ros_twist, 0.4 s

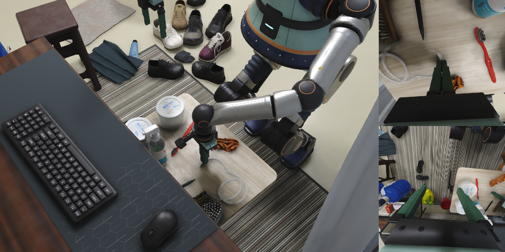R 438 -236 863, 0 0 -100, 0 100 0, 80. L 550 142 615, 1 0 -100, -7 -100 0, 1. Camera 999 694 1750, -35 -49 -80, -77 63 -4

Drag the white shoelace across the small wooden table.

right_twist: {linear: {x: 0.000, y: 0.000, z: 0.000}, angular: {x: 0.00, y: 0.00, z: 0.00}}
right_gripper: {position: 0.080}
left_twist: {linear: {x: 0.036, y: 0.052, z: 0.004}, angular: {x: -0.02, y: 0.02, z: 0.70}}
left_gripper: {position: 0.000}
